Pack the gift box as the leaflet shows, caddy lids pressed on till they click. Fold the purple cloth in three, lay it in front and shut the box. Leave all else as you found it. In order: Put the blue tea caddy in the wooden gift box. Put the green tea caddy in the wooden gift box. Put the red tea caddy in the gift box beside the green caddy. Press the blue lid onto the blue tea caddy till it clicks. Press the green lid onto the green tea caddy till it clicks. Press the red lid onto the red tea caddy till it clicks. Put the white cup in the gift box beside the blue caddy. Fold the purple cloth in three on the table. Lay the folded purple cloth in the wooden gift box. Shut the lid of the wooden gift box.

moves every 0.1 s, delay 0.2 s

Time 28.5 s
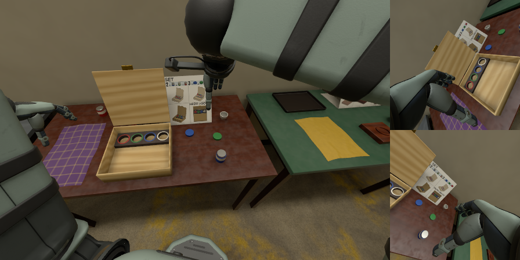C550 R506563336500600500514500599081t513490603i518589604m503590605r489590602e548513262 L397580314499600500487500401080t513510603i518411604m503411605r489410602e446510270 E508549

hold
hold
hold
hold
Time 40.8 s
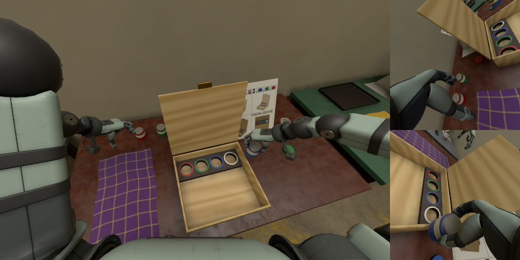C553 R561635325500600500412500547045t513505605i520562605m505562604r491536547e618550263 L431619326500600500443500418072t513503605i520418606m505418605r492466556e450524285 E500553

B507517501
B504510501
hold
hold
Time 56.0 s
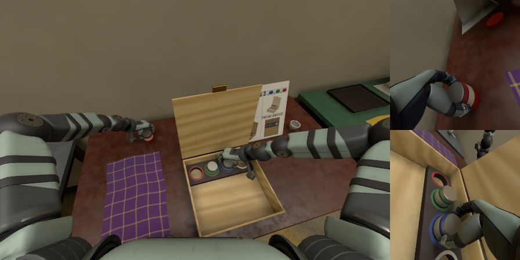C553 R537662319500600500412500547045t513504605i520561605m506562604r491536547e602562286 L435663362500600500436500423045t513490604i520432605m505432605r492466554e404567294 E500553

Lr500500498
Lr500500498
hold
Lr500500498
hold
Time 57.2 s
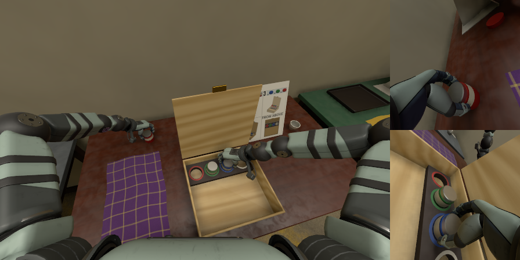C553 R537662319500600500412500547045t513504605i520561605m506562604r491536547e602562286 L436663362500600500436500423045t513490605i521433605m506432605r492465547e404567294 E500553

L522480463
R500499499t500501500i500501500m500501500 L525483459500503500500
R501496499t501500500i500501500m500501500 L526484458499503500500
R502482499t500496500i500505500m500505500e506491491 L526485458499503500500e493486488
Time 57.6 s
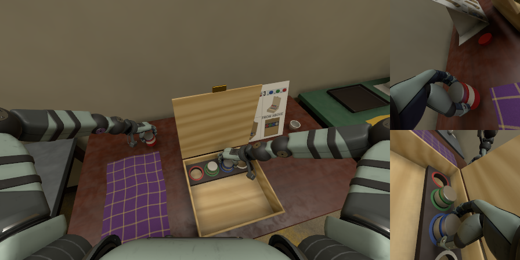C553 R537662319500600500412500547049t513502604i520563605m506564605r491536547e602562286 L444653349500600500435500424045t513490605i521433605m506432605r492464546e401556289 E500553

R507468498501499500500t500492500i500513500m500513500r500499504 L526485458499503500500
R519465499501498501500t499491500i500516500m500515501r500498505 L526484458499503500500
R533471501500498501500i499513500m500512501r500498506 L527484458498503500500
R545481506500498501500t500499500m500506500r500499504 L528486460498503500500
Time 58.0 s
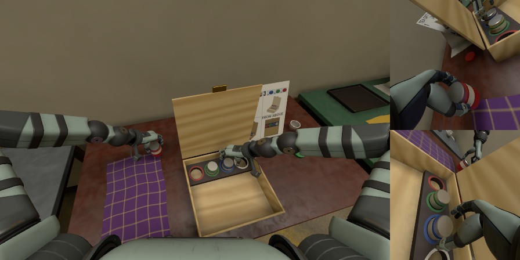C553 R539653319500600501411499546064t513496605i521572606m506573605r491535549e605558282 L455647331500600499431499427045t513490605i521433605m506432605r492464546e398549283 E500553

R551490511t500502501r500500503 L530487463497503500500
R552496514500499500500 L534488466497502500500
R552499515500498499500t500503500 L538488472497501500500
R551503516500498499500t500503500 L542490482498499500500
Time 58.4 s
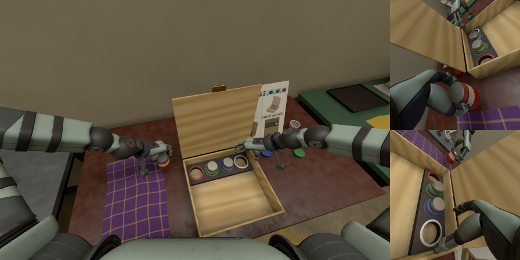C553 R559646323498600501410498544076t513494604i520582606m506581605r491534555e614555269 L467641315500600496428497430045t513490605i521433605m506432605r492464546e401542282 E500553

R549509518500498500500 L546493492499497499500
R545517520500498499500 L547497501501495499500
R540523522 L544501507502494499500e556498517
R530526519500499499500 L536509506503492499500t504470492i497516497e551505515
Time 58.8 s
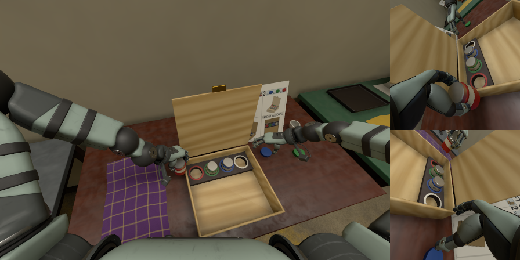C553 R581649330498600501409498541072t513497605i520582606m506581605r491534555e615557267 L486637308500600494430496429045t513490605i521433605m506432605r492464546e419535289 E500553

R519526514500499499500 L524517502503491500500e547512514
R510521508 L512524498503492501500e538518514
R504515503 L503527496502493500500e528522513
R500508500 L498523496501496500500e518520509
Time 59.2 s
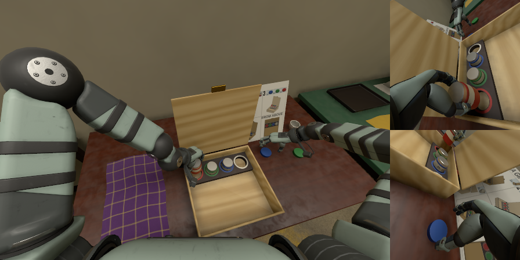C553 R593661338499600500408499540072t513497605i520582606m506581605r491534555e611565275 L500643310501600498439499421045t514490604i520432605m505432605r492464546e442536295 E500553

L497516497501498500500e508515507
L498508498e503509504
Lt501470493i498516498e500504502
L499499499
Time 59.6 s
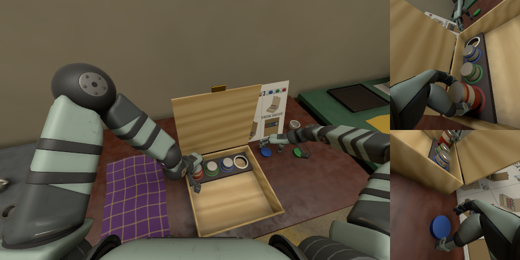C553 R594664338499600500408499540072t513497605i520582606m506581605r491534555e611569278 L500652309500600500444500417045t515490604i520432605m505432605r492464546e451544300 E500553

hold
hold
hold
L498499499
R498498499
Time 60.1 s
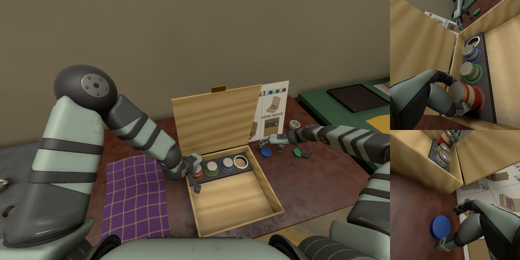C553 R594664338499600500408499540072t513497605i520582606m506581605r491534555e611569278 L500652309500600500444500417045t514490604i520432605m505432605r492464546e451544300 E500553

Lt500470492i499516497
L499500499
hold
hold
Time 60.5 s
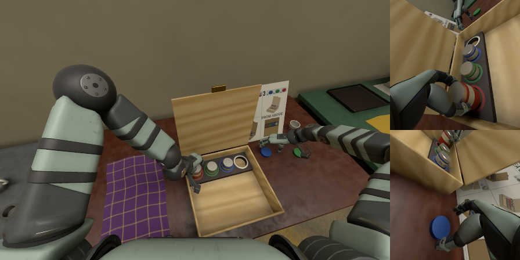C553 R594664339499600500408499540072t513497605i520582606m506581605r491534555e611569278 L500652309500600500444500417045t513490604i520432605m505432605r492464546e451544300 E500553

L499504501
L500508503
L500509502
L499509500
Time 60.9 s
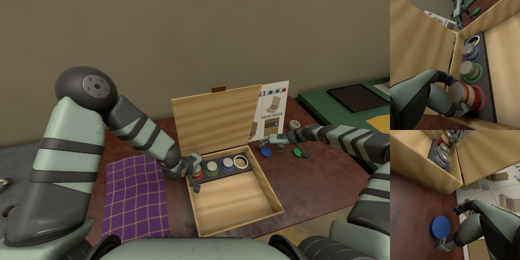C553 R594664339499600500408499540072t513497605i520582606m506581605r491534555e611569278 L500653310500600500443500418045t512490604i521433605m505432605r492464546e450545301 E500553

L499510499
L499511499
L499511498
L499510499
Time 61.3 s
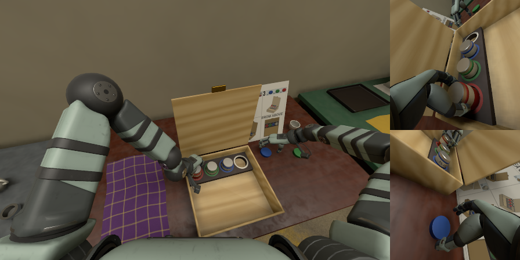C553 R594664339499600500408499540072t513497605i520582606m506581605r491534555e611569278 L500658310500600500443500417045t512490604i521433605m505432605r492464546e451550302 E500553

hold
L499501499
hold
hold
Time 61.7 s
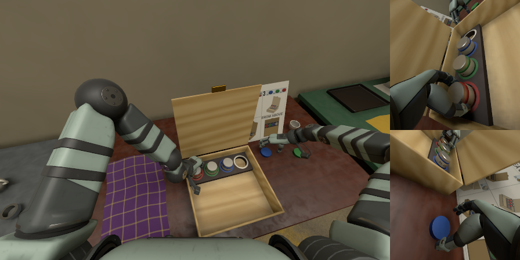C553 R594664339499600500408499540072t513497605i520582606m506581605r491534555e611569278 L500662311501600500443500418045t512490604i521433605m505432605r492464546e452553304 E500553

R499510499t500503500i500498500m500496500 L499500499t501484498i499508499m500507499
R498520499t500505500i500496500m500495500 L499499499t500499500i500501500m500501500
R499521499m500495500 Lt500501500i500499500m500499500
R499515500t500504500i500497500m500495500
R499508499t500504500i500497500m500495500 Lt500499500i500499500m500499500
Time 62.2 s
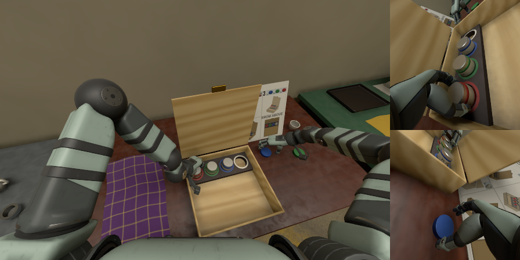C553 R593668339499600500408499540067t513500605i520580606m506578605r491534555e610572279 L500662311501600500443500417046t512491604i521432605m505432605r492464546e452553304 E500553

Rt500504500i500497500m500495500 L499496498t500500499i500499500m500499500
Rt500504500i500497500m500495500 L499483498500501500500t500504500i500495500m500495500
Rt500504500i500497500m500495500 L498469498500503500500t500508500i499492500m500492500r500501504
Rt500504500i500497500m500495500 L492463496500507500500t500509500i499490500m500490500r500503505
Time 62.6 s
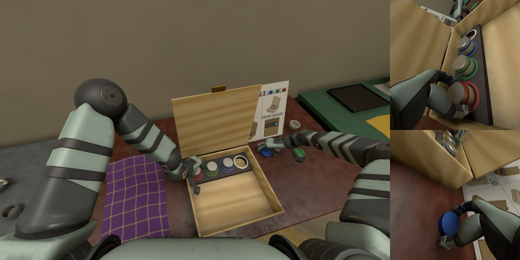C553 R594673338500600500408500540057t513505605i519576606m506572605r491534555e609575280 L500661310500600500443500418050t512493604i521431605m505430605r492464546e451553303 E500553

Rt500499500i500496500m499500500 L483465494500511499500t500508500i499491500m500491500r500502506
Rm500501500 L471476493499514499500t501504500i500496500m500495500r500501505e439488487
Ri500496500 L461488493499516498500m500499500
Ri500496500 L454498496500517498500r500500502
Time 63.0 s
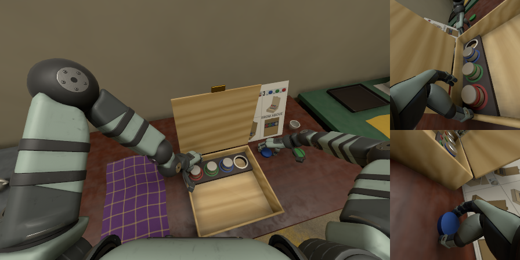C553 R593673339499600500408499540052t513507605i519573606m506569605r491534555e609575280 L498649309500600500437500422067t512501604i520421605m505421605r492466551e441540298 E500553

Ri500496500 L452504500501517498500
Ri500499500 L455507508501517497500
Rt501516499i500494499m500492499r500500499 L461509518501517498500
Rt502533494i499486497m499485496r500500498 L470511528501517499500
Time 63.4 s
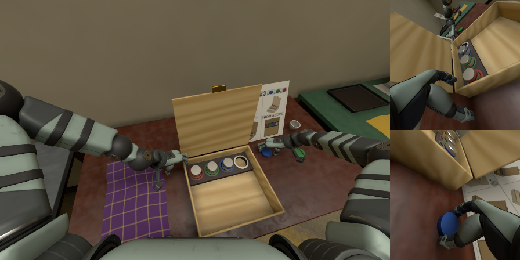C553 R594673339500600500408500540052t513505605i519568606m506570605r491534555e610575280 L479645308503600498419501442072t513503604i520419605m505418605r492467555e410544289 E500553

Rt503543487i498479495m499480494 L479512534500517499500
Rr500500498 L492512537500517500500
Rt504542486i498476494m500478493r500500498 L505511536500517500500
Rr500500498 L518509532500517500500
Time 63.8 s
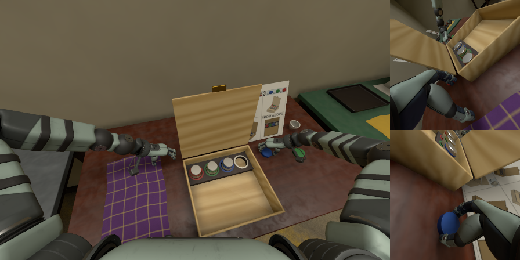C553 R594673339500600500408500540046t513509605i520567605m505567605r491534553e610575281 L465649320505600498407504464072t513503604i520419605m505418605r492467555e401550286 E500553

Rr500500498 L528508528501516501500
Rt503539488i498478495m500480494r500500498 L536508525502516501500
Rt502531492i499482497m500484496r500500498 L541508523502516501500
Rr500501498 L543508521502515502500
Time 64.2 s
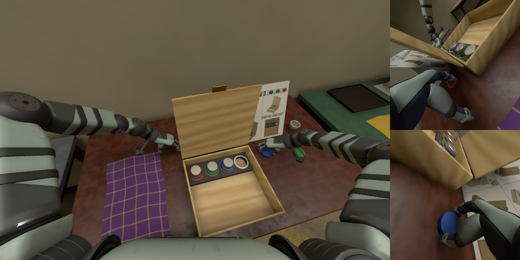C553 R594673338500600500408500540045t513509605i520567605m505567605r491534551e610575280 L470653332504600497401504486072t513503604i520419605m505418605r492467555e414556297 E500553

Rr500501498 L542508518502513502500
Ri498483497m499485496 L536509514502510501500
L528511510502508500500
Rr500501499 L517512506501505500500
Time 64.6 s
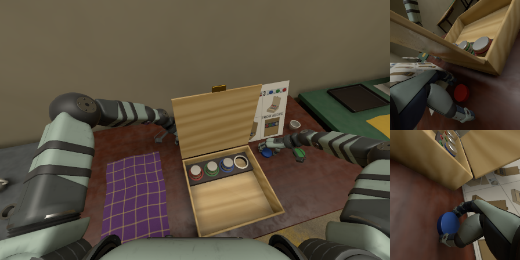C553 R594673338500600500408500540046t513508605i521567605m506567605r491535549e609575280 L488657343501600498401501510072t513503604i520419605m505418605r492467555e434564305 E500553

L508511502501503500500
hold
L499501499
hold
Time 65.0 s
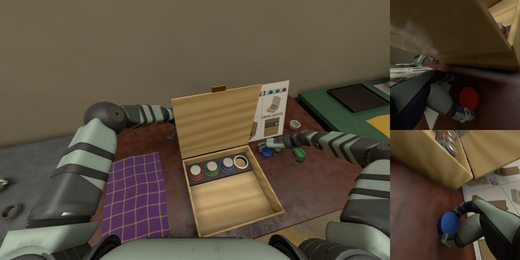C553 R594673338500600500408499540046t513508604i520567605m505567605r491536547e609575280 L499663347500600500402500521072t513503604i520419605m505418605r492467555e443572307 E500553

hold
R495483496 L498509500t500497500i500502500m500502500
R490466493 L498519500t500493500i500505500m500505500
R483459488500501500500t503534492i498482496m500484496e510469481 L498519499i500505500m500505500
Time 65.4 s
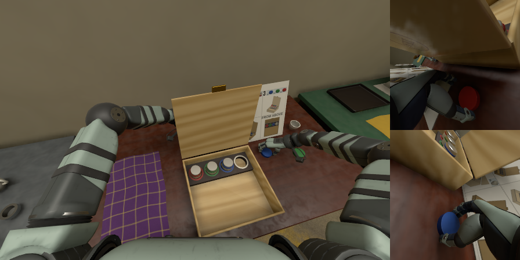C553 R593672338500600500408500540046t513508604i520567605m505567605r491536547e609575280 L500664347500600500402500521072t513503604i520419605m505418605r492467555e444572307 E500553

R475460482t504537490i498479496m500482495e511472477 L498514499t499494500i500505500m500505500
R469463480501501501500t504541487i498477495m500480494 L499508498t499494500i500505500m500505500
R464468481501501501500t504543485i498476494m500479493 Lt500494500i500505500m500505500
R458476484500502500500 Lt500495500i500505500m500505500
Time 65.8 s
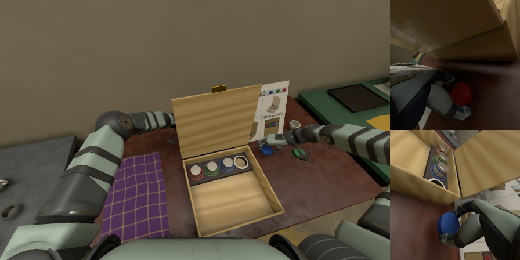C553 R586657334499600501409499541046t513508605i520567605m505567605r491536547e614563272 L499671348500600500402500521060t513497604i520424605m505424605r492467555e445579307 E500553

R453484487499502500500 Lt500495500i500505500m500505500
R450492487499502500500 Lt500500501i500505500m500502500
R450497486499502500500t504540487i497478494m499481494 Lt500493500i500503500m500503500
R450500485499502500500t503532492i497482496m499485496r500501499 Lt502476496i499510499m500510498r500499499
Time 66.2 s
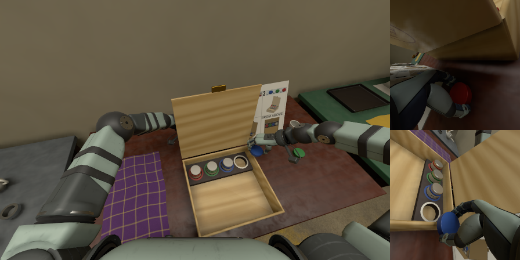C553 R566646327499600501410499544045t513509605i521566605m506567605r491536547e615556267 L499672348500600500402500521049t512492604i520431605m505429605r492467555e445580308 E500553

R452503485500502500500i497483496e486499521 Lt504461488i498517497m499518495r500500497
R458506486e485503522 Lt504458485i498521496m499521494
R467508489500501500500t503532493e485504521 Lt504459485i498523495m500523493r500500498
R479510493 Lr500500498
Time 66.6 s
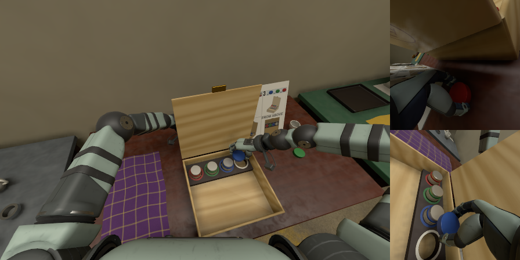C553 R545647321500600500411499546046t513508604i520566605m505567605r491537546e610554274 L499672348500600500402500521044t513488604i520432605m505430605r492466553e446580307 E500553

R489511496 Lr500500498
R496507498 Lr500500498
R499502499
Lr500499498
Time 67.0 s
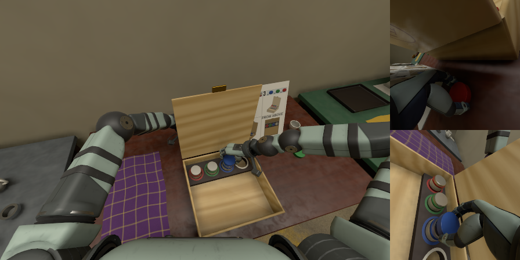C553 R537652318500600500412500547046t513508604i520566605m505567605r491537546e605556281 L500672347500600500402500521044t513488605i521432605m506430605r492466550e446580307 E500553

Rt503534492i498482497m500485496r500500501
Rt503540488i498479495m500482494 L498497499
R500503499t504544485i498477494m500480493 L494484497500498500500r500499499
R500506499 L488471494500496500500
R500507499t503540488i498478495m499481495 L476469489500492500500e470465496
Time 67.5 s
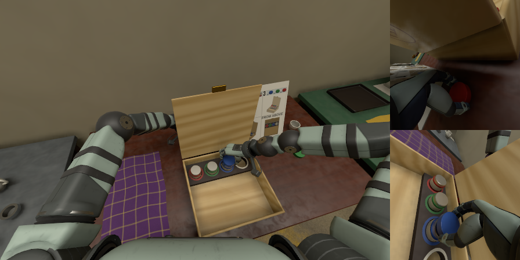C553 R538652318499600500412499547046t513508604i519566605m505567605r491537547e605556281 L499672348500600500402500521044t513488605i521432605m506430605r492465548e445580307 E500553

R499507499t502532492i498483496m499485496r500500499 L464473484499487500500e457467491
R498507499t502532493i498483497 L458478480499484500500e454470486
R499507499m500486496 L456482478499483499500e456475483
R500507499 L457485476499483499500e457478479
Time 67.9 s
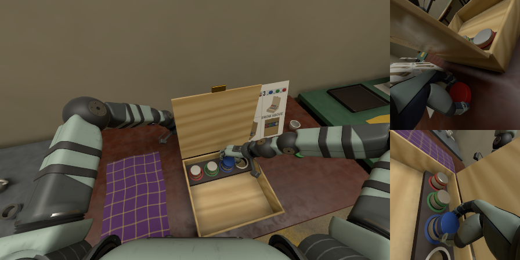C553 R538656318499600500412499547046t513508604i519566605m505566605r491537547e604558282 L489660344500600500400500509044t513488605i521432605m506430605r492465548e432565305 E500553

R500507499 L459487475499483500500e459481476
R500507499 L461488472500483500500
R500510499t502537490i499481496m500484496r500500501 L463488470500483500500
R500512499t503540488i499479495m500483495 L464489469499483501500
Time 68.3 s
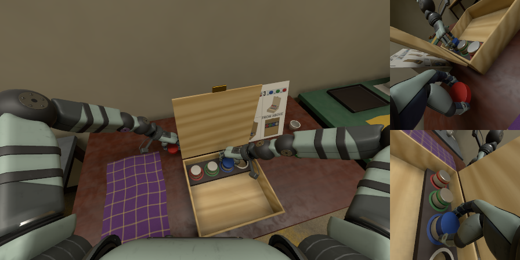C553 R538658319499600500412499547046t513508604i519566605m505566605r491537546e604560284 L471653334501600499402501482044t513488605i521432605m506430605r492465548e413554296 E500553

R501513498t504544486i499478495m500480494 L465489469499483501500
R501512498 L465489470500483501500
Rm499482495 L467489470500484500500
R502511497 L471490473500486500500
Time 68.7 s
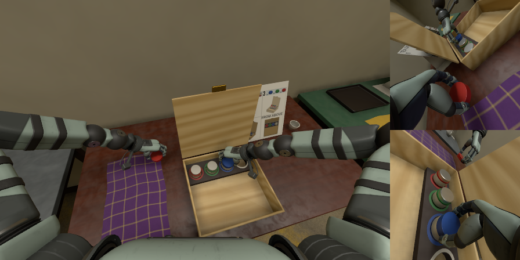C553 R538660320499600501412498547045t512507604i520564605m505564604r491537547e604561286 L454648321500600500410500457044t513488605i521432605m506430605r492465548e396548282 E500553

L477491478500488500500
L484494484499491501500
L490496490499494501500e492501480
L495498496e495502489
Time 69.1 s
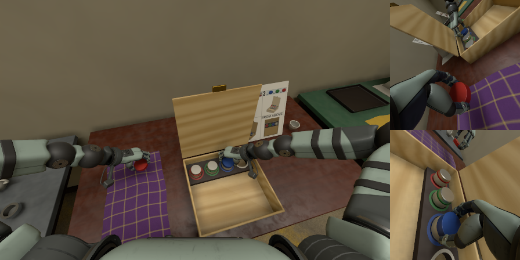C553 R538660320499600501412498547045t512506604i521564605m504564604r491537547e604562286 L442644310501600501421501438044t513488605i521432605m506430605r492465548e384547262 E500553

Le499500497
hold
hold
hold
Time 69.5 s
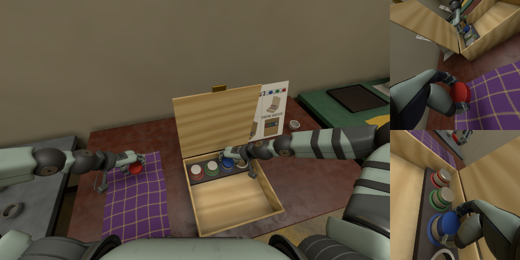C553 R538660320499600501412498547045t512506604i521564605m504563604r491537547e604562286 L438643307500600500425500434044t513488605i521432605m506430605r492465548e382547256 E500553

hold
L501500500
L502500500
hold
hold
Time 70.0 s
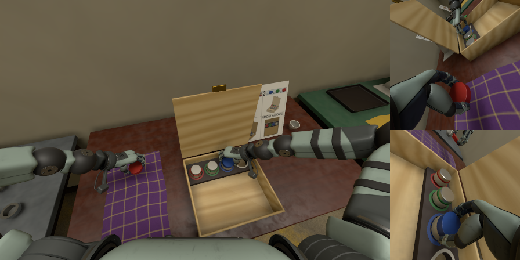C553 R538660320499600501412499547045t512506604i521564605m504563604r491537547e604562286 L439643307500600500425500434044t513488605i521432605m506430605r492465548e382547257 E500553

hold
R502504497t502525496i499490498m500491498
R502500497t501500500i500499500m500499500
R501500497t500499500i499500500m500500499
R501500497i499500500m500500499
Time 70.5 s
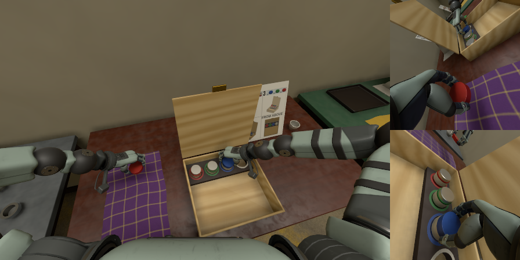C553 R538660320499600501412499547045t512506604i521564605m504564604r491537547e604561286 L439643307500600500425500434044t513488605i521432605m506430605r492465548e382547257 E500553

Rt500501500i500501500m500501500
R501497498t500500499
R501486498500501500500t500496500i501505500m500504501
R503473497t501495500i500509500m501509501r500499504
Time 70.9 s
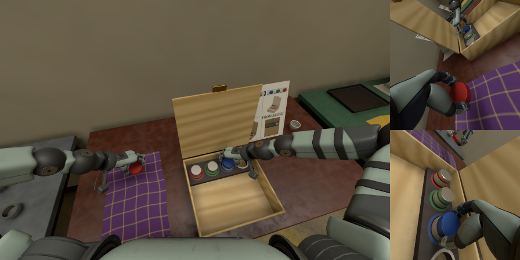C553 R538659319500600500412499547049t512504604i520566605m504565603r491537547e604561284 L439643306500600500425500434044t513488605i521432605m506430605r492465548e382547255 E500553

R508464495500503500500t501495500i499511500m501512501
R516464494500505499500t501495500i499510500m501512500r500499504 L500499499
R525472495500508500500t500497500m501507500r500499504
R532483496500511500500i500503500e522501466
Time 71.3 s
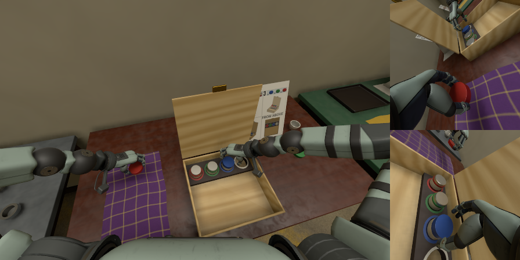C553 R540649318500600500413500549063t512499604i521575605m505575605r491536550e607554279 L439643306500600500425500434044t513488605i521432605m506430605r492465548e382547255 E500553

R532493497500511500500r500499503e521509469
R528498498500510500500r500499502
R522500499500507500500
R514501499500505499500
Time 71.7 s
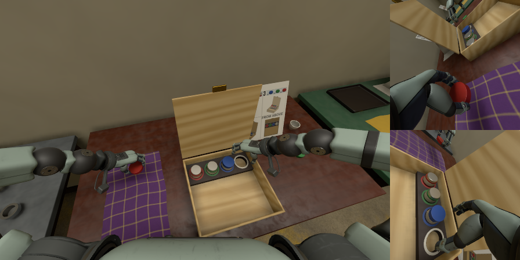C553 R552641317500600501421499561072t512496604i520581605m505582605r492535554e616554264 L439643307500600500425500434044t513488605i521432605m506430605r492465548e382547256 E500553

R507501499
hold
R500499499
hold
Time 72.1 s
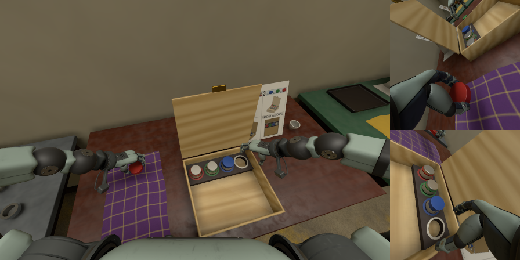C553 R558642316500600500426500567073t512496604i520581605m506582605r492534555e619556258 L439643307500600500425500434044t513488605i521432605m506430605r492465548e382547256 E500553

hold
B499494503
B498485507
B497474512
R505500499500500501500 B496464516
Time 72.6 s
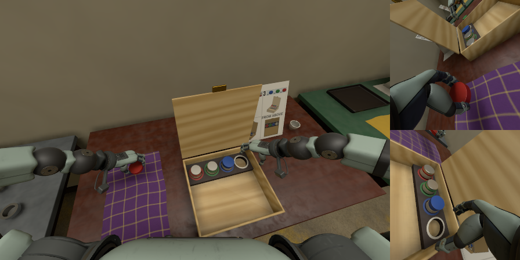C553 R559641316501600500426500567073t512496604i520581605m506582605r492534555e620556258 L439643307500600500425500434044t513488605i521432605m506430605r492465548e382547256 E500553

B495455520
B495447523
R501500499 B494443525
R500500499 B494440527
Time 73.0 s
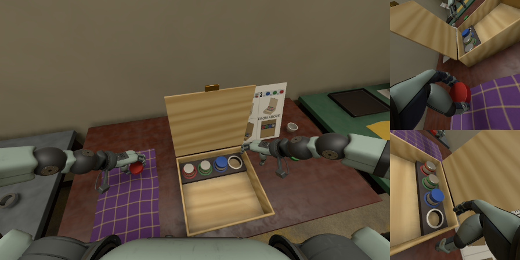C553 R559641316500600500426500567073t512496604i520581605m506582605r492534555e621556257 L440643307500600500425500434044t513488605i521432605m506430605r492465548e383547256 E500553

B494438529
B494438528
B494441527
B494445525
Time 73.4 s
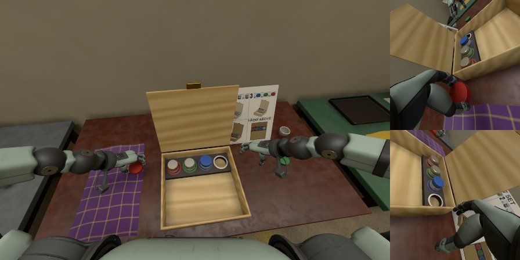C553 R558641316500600500426500567073t512496604i520581605m506582605r492534555e620556258 L439643307500600500425500434044t513488605i521432605m506430605r492465548e382547256 E500553

B494451522
B495459518
B497468515
B498477511
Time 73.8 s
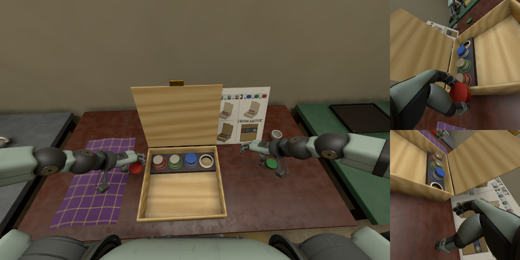C553 R558642316500600500426500567073t512496604i520581605m506582605r492534555e618556258 L438642307500600500425500434044t513488605i521432605m506430605r492465548e381547256 E500553

B499488506
hold
hold
hold
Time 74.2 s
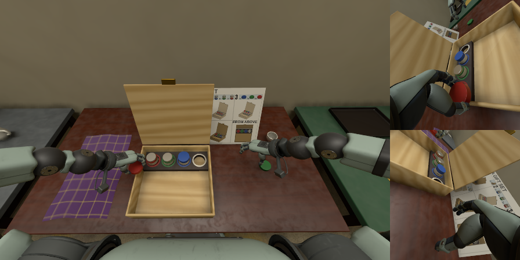C553 R558642316500600500426500567073t512496604i520581605m506582605r492534555e618556259 L438643307500600500425500434044t513488605i521432605m506430605r492465548e380547256 E500553

hold
hold
hold
hold
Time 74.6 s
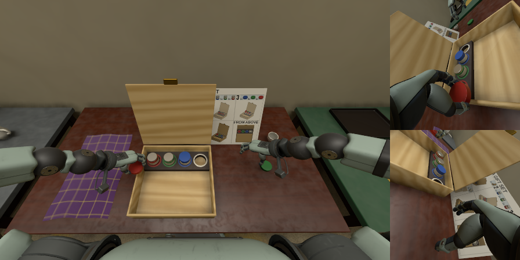C553 R559641316500600500426500567073t512496604i520581605m506582605r492534555e620556258 L439643307500600500425500434044t513488605i521432605m506430605r492465548e382547256 E500553

hold
hold
R513506501
R528513503
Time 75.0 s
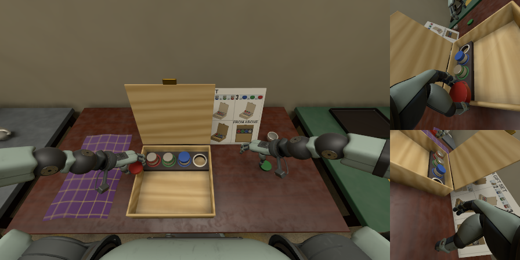C553 R558641316500600500426500567073t512496604i520581605m506582605r492534555e619556258 L439643307500600500425500434044t513488605i521432605m506430605r492465548e381547256 E500553

R537519504
R540522504
R539524504
R536524504
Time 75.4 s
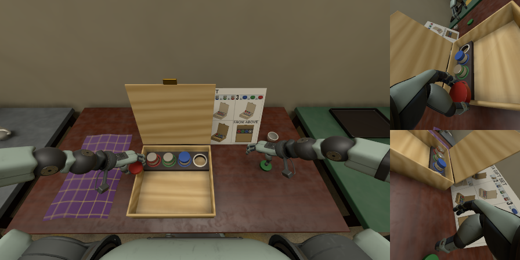C553 R568646318500600500426500567073t512496604i520581605m506582605r492534555e622561254 L439643307500600500425500434044t513488605i521432605m506430605r492465548e382547256 E500553

R529524504
R521522502
R513518501
R506513500
